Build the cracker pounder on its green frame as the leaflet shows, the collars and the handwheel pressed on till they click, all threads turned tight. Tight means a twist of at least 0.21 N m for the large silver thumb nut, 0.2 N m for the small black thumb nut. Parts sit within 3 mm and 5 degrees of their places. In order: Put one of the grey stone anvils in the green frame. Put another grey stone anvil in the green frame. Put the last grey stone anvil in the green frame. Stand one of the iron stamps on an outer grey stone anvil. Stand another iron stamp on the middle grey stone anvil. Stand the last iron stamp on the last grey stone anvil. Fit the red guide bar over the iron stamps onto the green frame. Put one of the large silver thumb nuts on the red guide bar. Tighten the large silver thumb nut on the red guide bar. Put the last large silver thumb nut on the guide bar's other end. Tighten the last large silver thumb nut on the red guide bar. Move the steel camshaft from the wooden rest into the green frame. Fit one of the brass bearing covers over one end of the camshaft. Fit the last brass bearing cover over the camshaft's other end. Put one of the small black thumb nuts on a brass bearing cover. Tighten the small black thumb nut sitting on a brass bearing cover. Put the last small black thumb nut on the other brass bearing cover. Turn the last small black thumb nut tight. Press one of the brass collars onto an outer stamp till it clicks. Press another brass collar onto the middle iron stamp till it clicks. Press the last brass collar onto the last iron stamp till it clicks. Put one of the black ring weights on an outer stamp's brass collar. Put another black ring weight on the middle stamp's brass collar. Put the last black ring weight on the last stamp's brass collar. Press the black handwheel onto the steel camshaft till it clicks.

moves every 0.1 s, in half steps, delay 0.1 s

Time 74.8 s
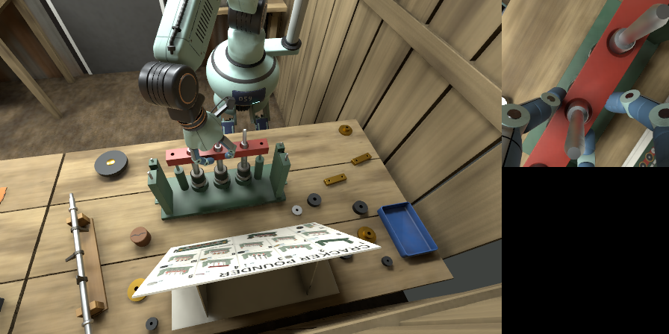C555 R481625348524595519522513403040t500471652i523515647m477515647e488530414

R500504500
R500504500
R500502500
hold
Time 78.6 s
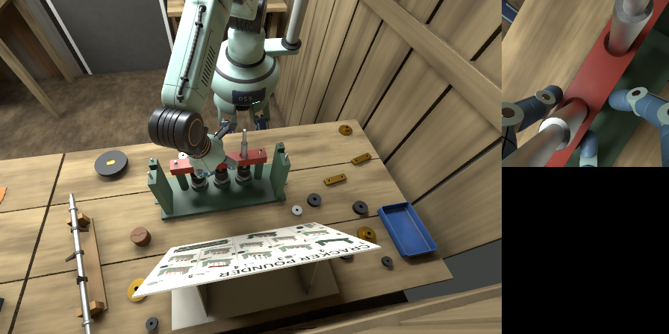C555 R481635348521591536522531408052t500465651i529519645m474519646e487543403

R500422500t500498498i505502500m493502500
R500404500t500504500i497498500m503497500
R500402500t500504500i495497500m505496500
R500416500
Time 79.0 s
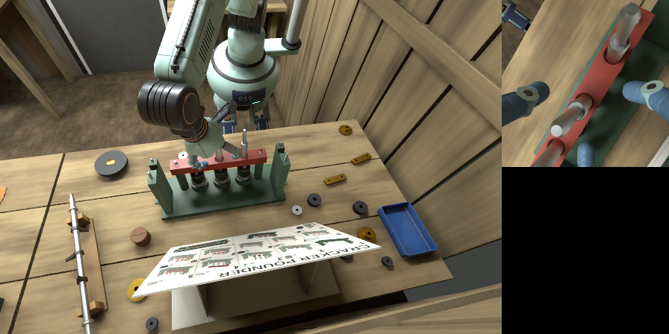C555 R481620348521591536522531408076t500455646i540523646m460524646e488538407

R500440500
R500464500t500501500
hold
hold
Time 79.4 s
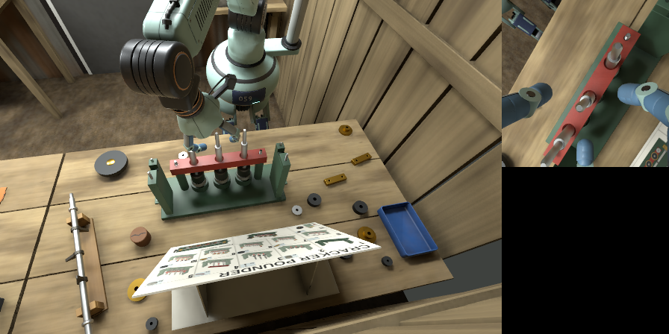C555 R481606348521591536522531408069t500457646i536521646m463521646e488535409

hold
R495482513t500505500i496497500m504498500
R487464528498500501500
R472454553492492502500t500505500i496497500m504498500
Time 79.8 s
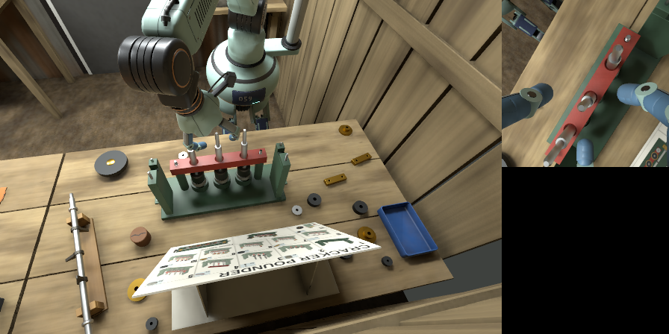C555 R480603350521591536522531408064t500460646i534520646m465520646e488532412

R456462570483482501500t500505500i496498500m504498500
R442508565475474503500t500504500i496498500m504498500
R437560550471468505500t500503500m504498500
R440586537470464508500t500506499i492495498m508495499
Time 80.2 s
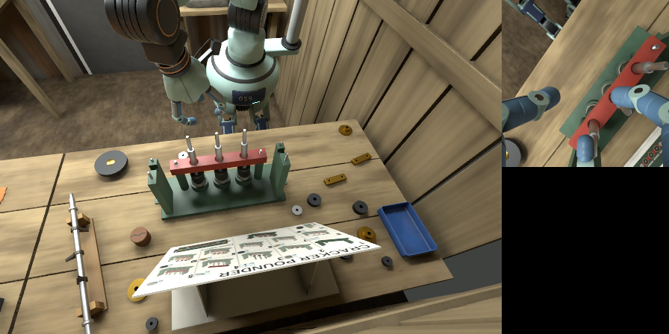C555 R470601363515596524536518408053t500466646i530517646m470518646e489518428

R443594534469460510500t500501500i499499500m501499500
R450598530471464514500
R454608529473468513500
R457616525483478510500
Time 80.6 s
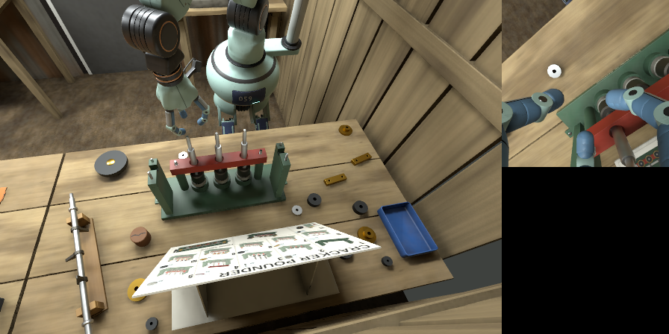C555 R459620369505600508557504418047t500468646i527515646m473516646e488515432

R456624523492488506500
R461624521
R467616520
R476590516
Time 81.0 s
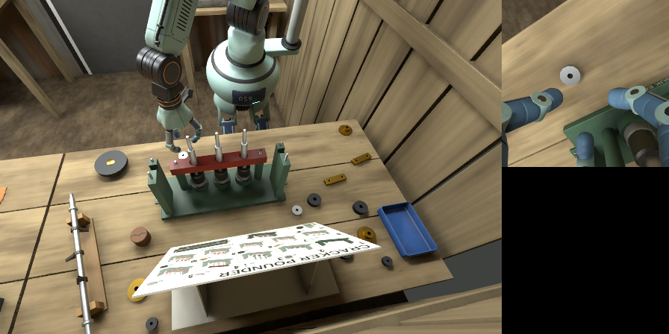C555 R449649374501600500566500425049t500468646i528516646m472516646e479524423

R483560510
R493528503
R498510501
hold
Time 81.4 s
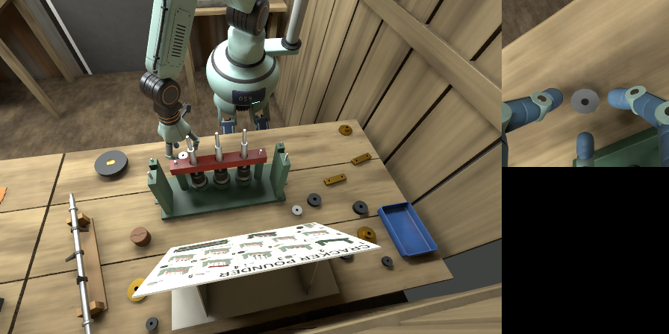C555 R446660376501600500566500424049t500468646i528516646m472516646e476528419

hold
R500514500t500504500i496498500m503498500
R502526499
R502528499t500504500i496498500m503498500
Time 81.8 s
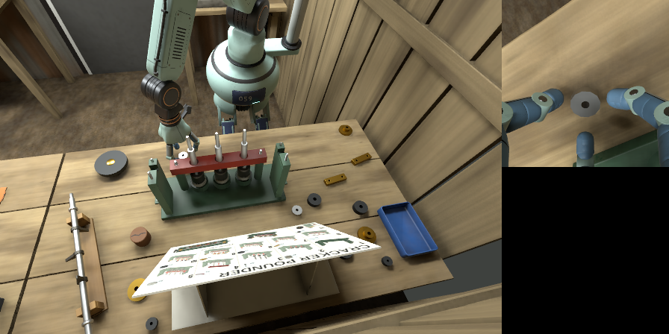C555 R446663376500600500566500424044t500471646i526515646m473515646e475530418

R500520500499500503500t500504500i496498500m503498500
R501512502t500504500i496498500m503498500
R501504502500500500500t500504500i496498500m503498500
Rt500504500i496498500m503498500
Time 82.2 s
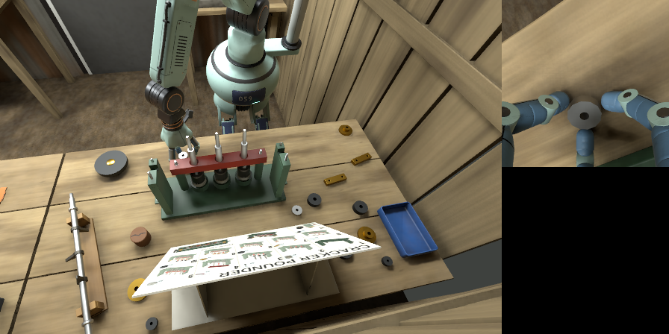C555 R446666376499600500566500425036t500475646i522513646m476513646e475531416

Rt500504500i496498500m503498500
Rt500504500i496498500m503498500
Rt500499500i496497500m503498500
Rt500499500i501500500m504498501
R499496498t500505498i495497497m504498498
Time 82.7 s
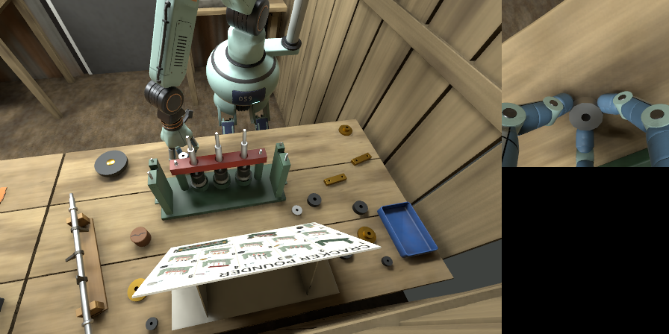C555 R446666376500600500566500424029t500477647i518511647m480511647e475531416

R499478494t500512496i487492493m512494494
R499454485t500513495i484491492m514493492
R500420473
R502392463500498500500i484491492m514492493
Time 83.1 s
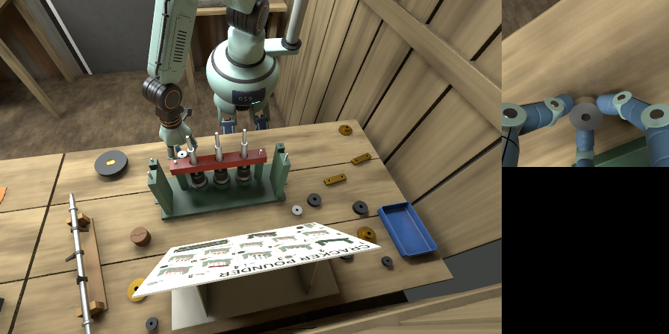C555 R446661375500600500566500424025t500480646i517510646m481511646e476529418

R504382458500486500500t500513494i482490490m515491492
R507386455500470500500t500515493i481489489m517490491
R512406446500452500500i480488489m518490490
R518426436502442499500t500515493m519491490
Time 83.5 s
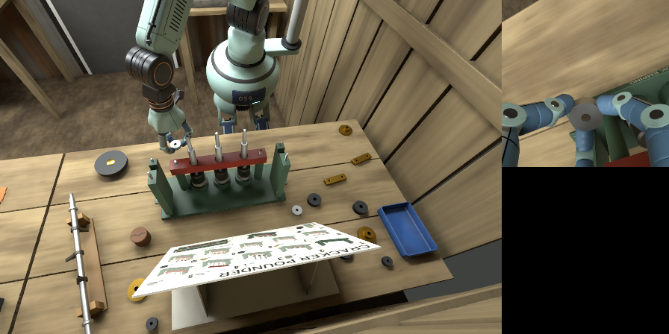C555 R447637366499600499574500432025t500480646i517510646m481510646e482521426

R520446426502440499500
R520462422500444500500
R517484434499458498500
R512502456499476498500
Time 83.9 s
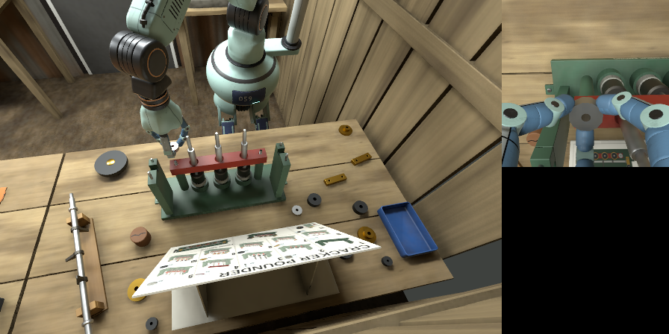C555 R451623350499600500595501470025t500480646i517510646m482510646e484523422

R505506478
R502502495498498501500
R502500499
R500500500
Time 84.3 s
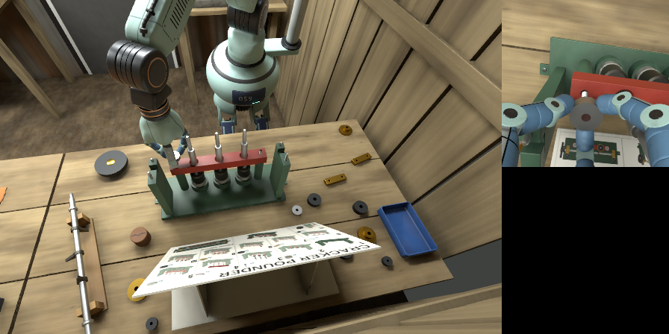C555 R452624345500600500598500481025t500480646i517510646m482510646e484526418

hold
R498502501
R497504504
R497506504
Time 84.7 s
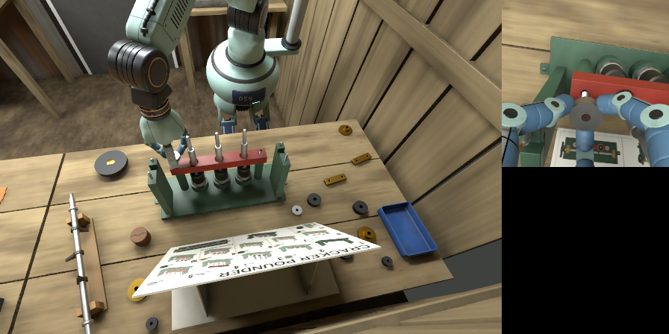C555 R452624345499600500598500481025t500480646i517510646m482510646e484526418

R498508501
R498510501i479489489
R500510500
R500510500
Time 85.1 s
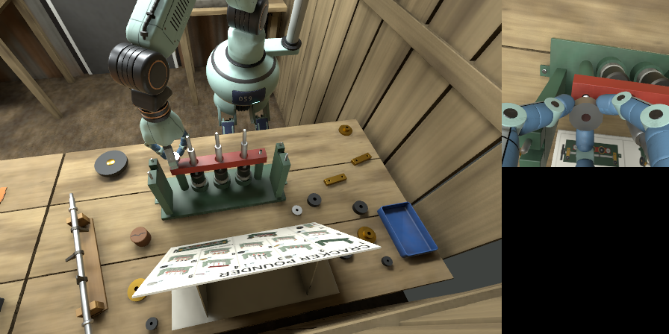C555 R452626345500600500598500481025t500480646i517510646m481510646e483527418

R500512500
R500512500
R500510500
R500508500
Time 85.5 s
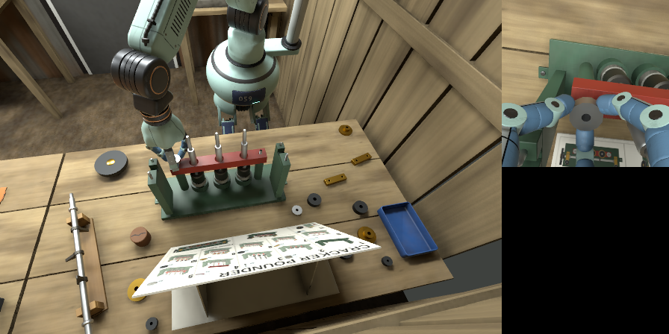C555 R452629345500600500598500481025t500480646i517511646m481510646e483528417

R500508500
R500506500t500515493i479489488m518492491
hold
hold
R500500500
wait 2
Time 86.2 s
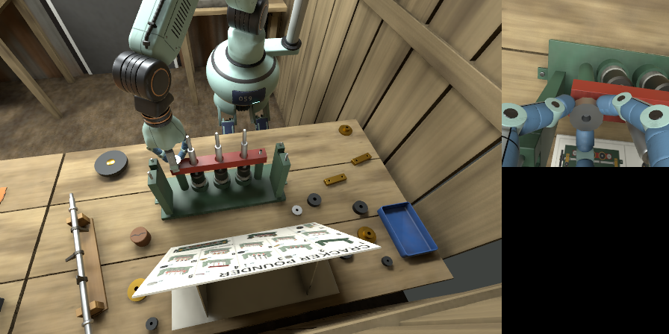C555 R452629345500600500598500481025t500480646i517511646m481511646e483528417

hold
R500500500
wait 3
R500504500500506500500t500511495i485492492m514494494
R500506500500512500500t500503499i496497498m504498499
R500506500500514500500t500499500i501501500m499500500
R500506500498514501500t500497500i502502500m497501500
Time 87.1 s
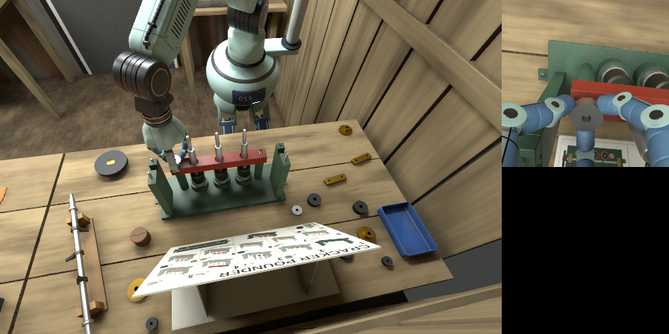C555 R452630345499600500597500476026t500480646i517511646m481511646e483528417

R500504504493512499500t500495500i505503500m495502500
R499498512487508495500t500480500i517510500m483509500
R497502521480504494500t500475501i523513500m479512501
R494508529475502494500t500481500i518509500m484509500
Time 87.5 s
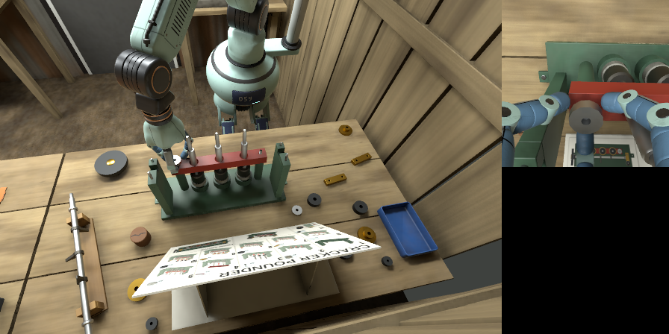C555 R452630346501600492595496468052t500466646i528517647m470517647e483524421

R495508531480500494500i509504500
R493506528485500496500
R480504523490500498500
R467502523m501500500
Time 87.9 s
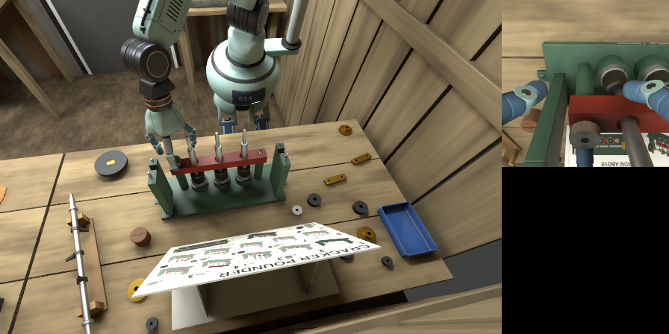C555 R451632352504598479594489469080t500452646i541524647m457524647e483520427

R469502533m505496500
R483502544m508494500
R508502545m511495500
R530502535m512497500
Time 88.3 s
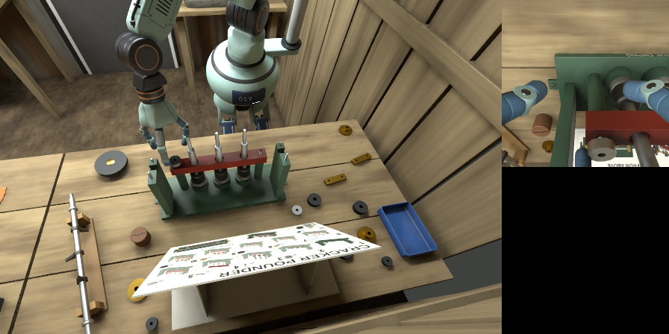C555 R445632358505597477594488469084t500452646i541524647m451524647e481518430

R544500512m508501500
R542500491m501502500
R528500471m497502500
R511498459
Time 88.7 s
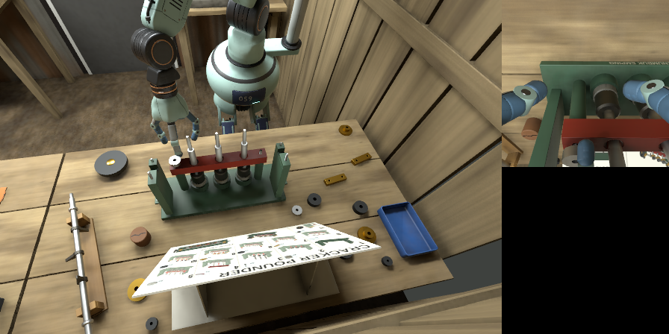C555 R453632361505597477594488469077t500452646i541524647m463523647e485515433

R491498458m495501500
R472500465m492500500
R457500485m492500500
R452500507m492495500
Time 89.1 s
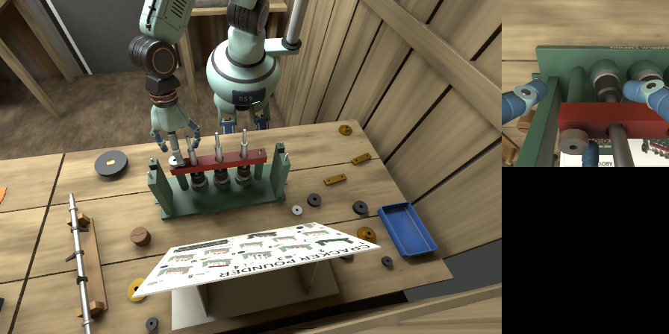C555 R453632354505597478595488470079t500452646i541524647m463529646e484519428

R464502531500502500500m497491500
R481502544m504490500
R508502545m509492500
R528502535m511494500
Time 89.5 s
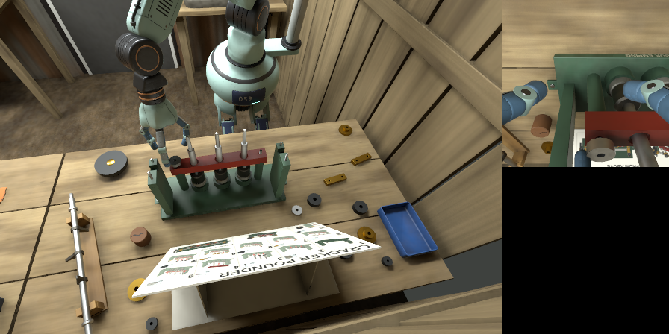C555 R445632359505597478594488469085t500452646i541524647m449523646e482517431

R540500514m509496500
R540500492m505502500
R531500472m502506501
R515500457m499509501
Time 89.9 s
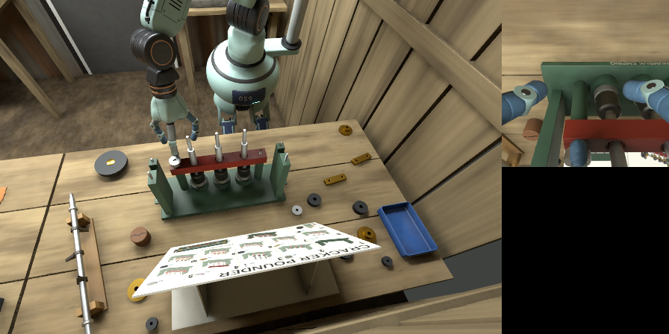C555 R452632361504597477594488469075t500452646i541524647m461514645e485515433

R492500455m494508502
R469502464m490505501
R457502485m489503501
R452500507m491499500
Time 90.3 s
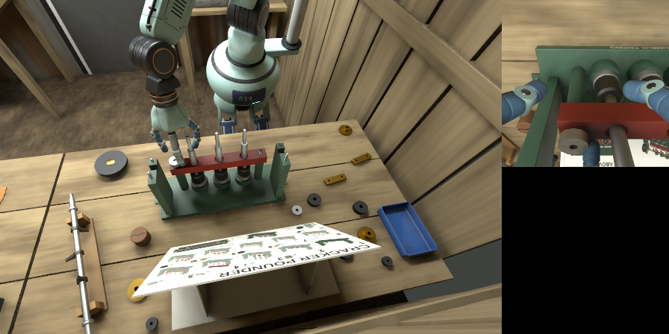C555 R451632353505597478595488470081t500452646i541524647m461532647e483519427

R464502531m497495500
R481502544m503491500
R506502546m509488500
R529502537m515490500
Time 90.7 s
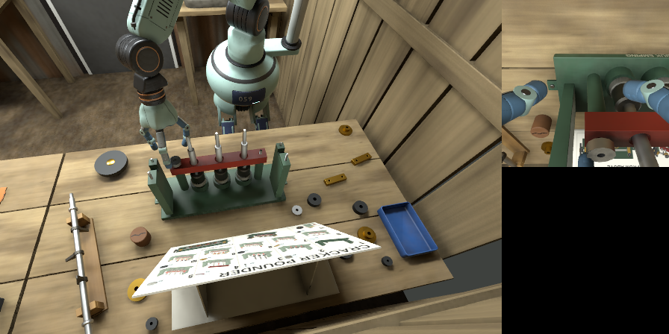C555 R445633358505597478594488469090t500452646i541524647m444530646e481518429

R543500515m514493500
R545500492m511501500
R533500471m507505500
R515502457m502508501
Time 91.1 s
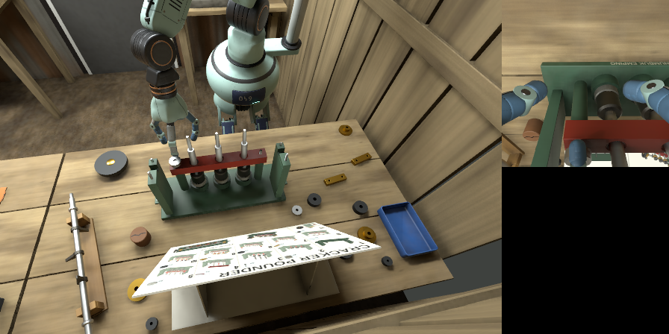C555 R452632361504597477594488468075t500452646i541524647m461514645e485516432

R490502456m496508502
R470502465m490506502
R457500485m489505502
R452500505m488499501
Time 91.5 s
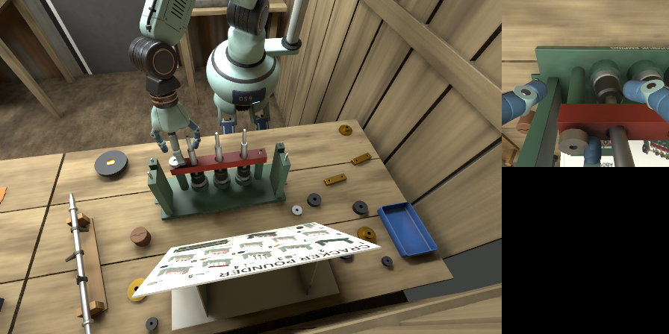C555 R453632354505597478595488469076t500452646i541524647m469530646e484519428

R463502529m493492500
R479502543m500487500
R505502547m509487500
R525502539m515488500
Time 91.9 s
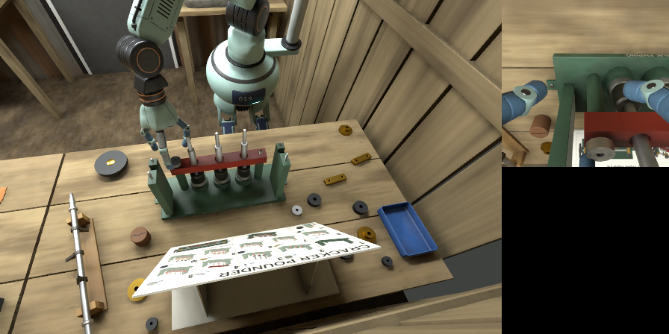C555 R445633358505597478594488469089t500452646i541524647m444528646e482518430

R542500518m515491499
R546500494m513500500
R533500471m508504500
R515502457m503508501
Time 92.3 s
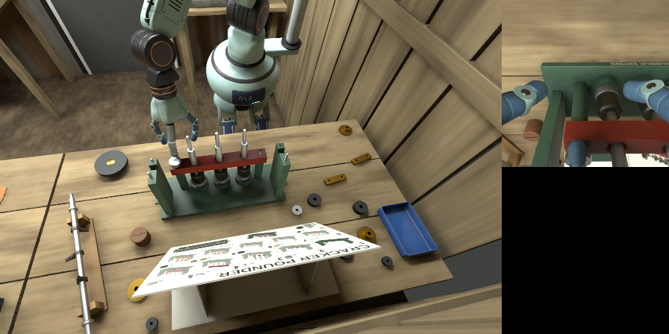C555 R453633361504597477594488468074t500452646i541524647m463513645e485516432

R491502458m496507502
R473502462m489507503
R476502467m486505502
R485502474m483498502
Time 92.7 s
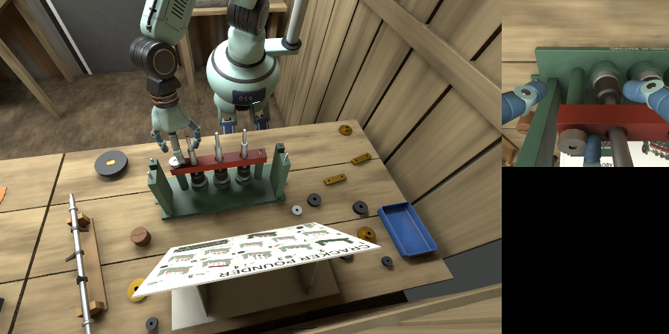C555 R452633353505597478595488470076t500452646i541524647m469530646e483520427

R494502487m488496500
Rm496497500
R500500500m501498500
Rm503499500
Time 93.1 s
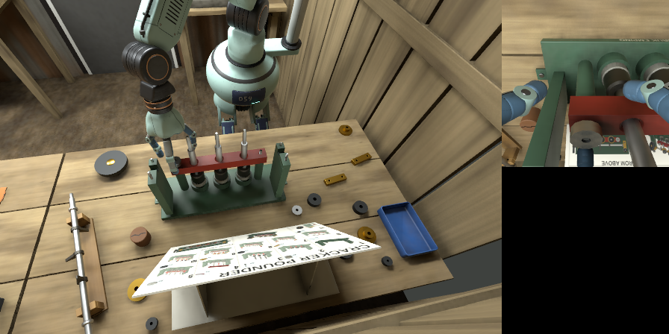C555 R451633350505597478594488469082t500452646i541524647m455525647e483521426

R504500500
R529498504
R545498510
R522500523
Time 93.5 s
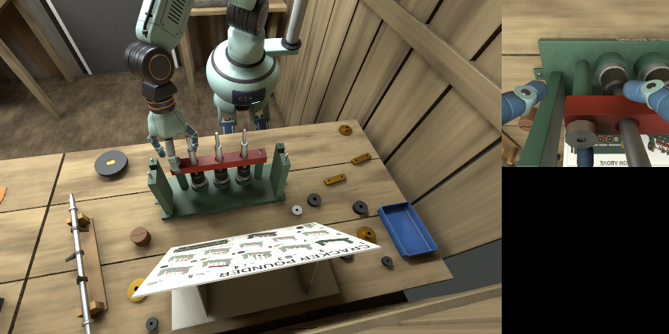C555 R453633350505597478594488469080t500452646i541524647m458524647e484520426

R487504533
R463502515
R455500493
R448498489m501495500
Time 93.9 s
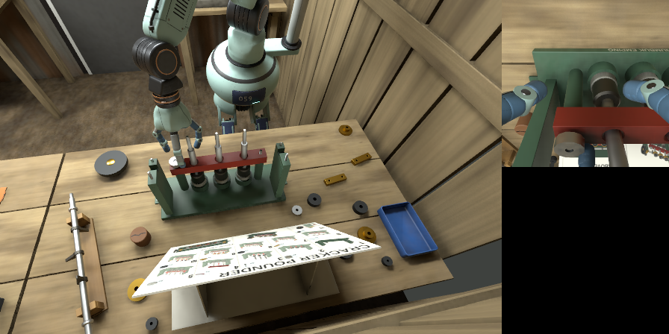C555 R453633355505597478594488469081t500452646i541524647m459529647e484518429

R451498495501502502500m500488500
R487494473m504485500
R538492449m506489499
R564498476m501499500
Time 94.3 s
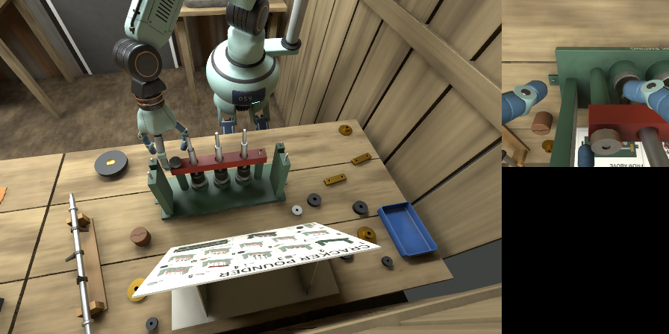C555 R447632350504598478594489469079t500452646i541524647m458523647e482522424

R562504523m500502500
R527504547m499503500
R487504542
R462504514
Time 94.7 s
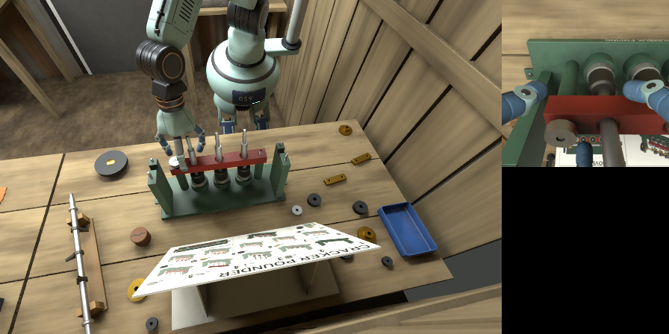C555 R457633353504597478594489469079t500452646i541524647m459523647e486518428

R455500490
R447500492m500496500
R450498497m502492500
R489494472m506489500
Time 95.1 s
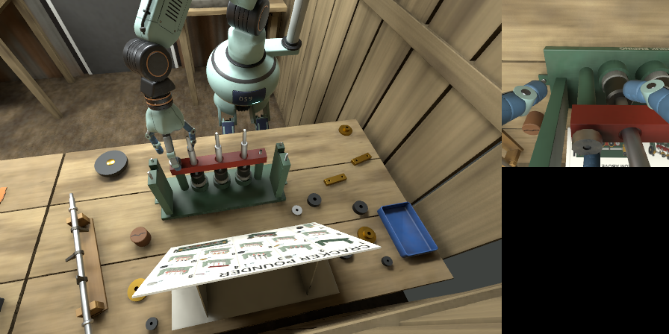C555 R448633353504598478595489469086t500452646i541524647m454534646e482520427

R538490449m506489500
R566498475m501497500
R562504523
R525506548m499502500
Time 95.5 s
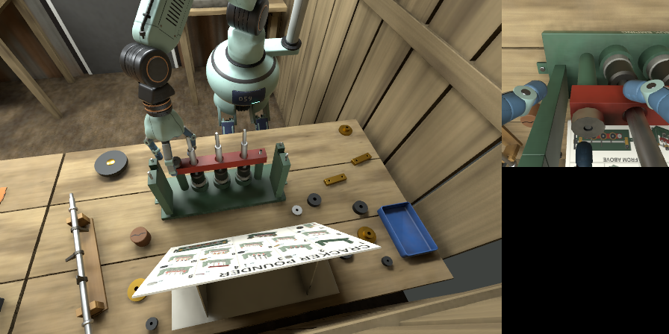C555 R453632347504598479594489469078t500452646i541524647m459522646e484521425

R485504543
R462502514
R455500490
R447500490m500496500
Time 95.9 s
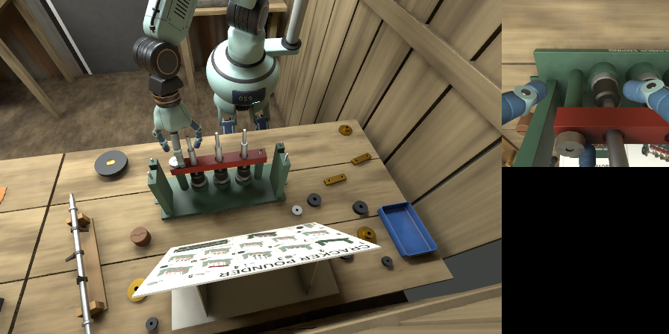C555 R453633355504597478594489469081t500452646i541524647m459529646e484518429

R449498496m500489500
R489494472m505486500
R539492448
R564498476m501499500
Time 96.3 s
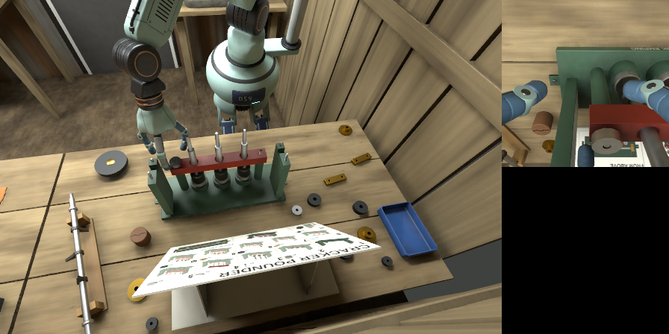C555 R446633351504597478594489469080t500452646i541524647m457524647e481521426

R561504526m500502500
R526504550
R487504546
R462504518
